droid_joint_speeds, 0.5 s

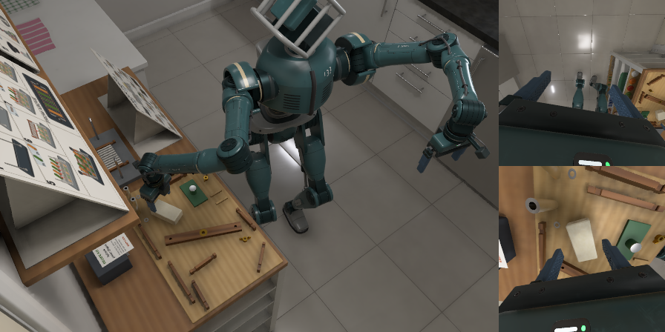R joints 102 18 109 113 87 65 12, 182 -569 102, -1 0 -100, -64 77 0, 73. L joints 129 26 -119 65 124 -97 32, 540 209 391, 0 0 -100, 0 -100 0, 110. Torso joints 406. Base. Camera 1032 -583 1403, -54 22 -81, 37 93 1

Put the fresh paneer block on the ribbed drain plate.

[-0.08, -0.02, 0.15, -0.02, 0.11, -0.09, 0.00, 0.34, 0.00, 0.00, 0.00, 0.00, 0.00, 0.00, 0.00, 0.00, 0.000, 0.000, 0.000, 0.000]
